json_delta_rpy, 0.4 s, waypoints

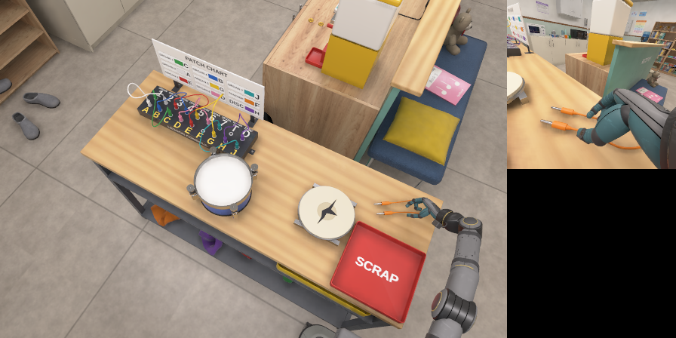R 661 117 58, -24 55 -80, 92 39 0, 13, tips 13 21 104, 13 57 105, 5 37 62. Base. Camera 3 407 1259, 39 22 -89, 48 -88 0

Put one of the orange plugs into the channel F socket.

{"arm": {"position": {"x": -16.6, "y": 42.9, "z": -32.0}, "rotation": {"roll": 0.3, "pitch": 0.1, "yaw": -0.6}, "thumb": {"thumb_x": -0.4, "thumb_y": 0.5, "thumb_z": 0.0}, "index": {"index_x": -0.8, "index_y": 0.0, "index_z": -0.1}, "middle": {"middle_x": 0.0, "middle_y": 0.1, "middle_z": 0.2}}}
